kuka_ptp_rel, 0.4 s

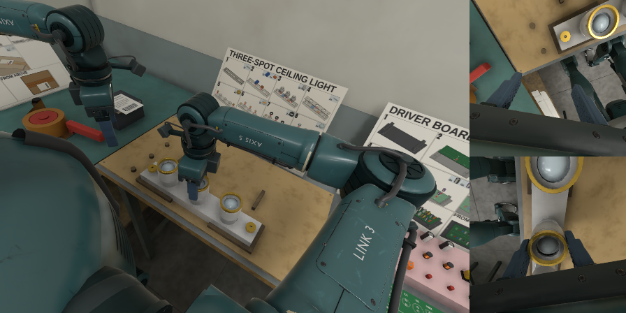R joints 90 17 -94 111 -91 86 167, 354 -1 82, 0 0 -100, 96 28 0, 53. L joints 112 63 -98 135 -75 91 -146, 314 219 171, 0 0 -100, -60 -80 0, 80. Torso joints 304. Base. Camera 87 -194 512, 66 28 -70, 49 -86 13

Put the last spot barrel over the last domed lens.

R: PTP_REL {A1 0.05, A2 0.01, A3 0.12, A4 0.01, A5 0.10, A6 0.11, A7 -11.51}
R: GRIP(68.2)
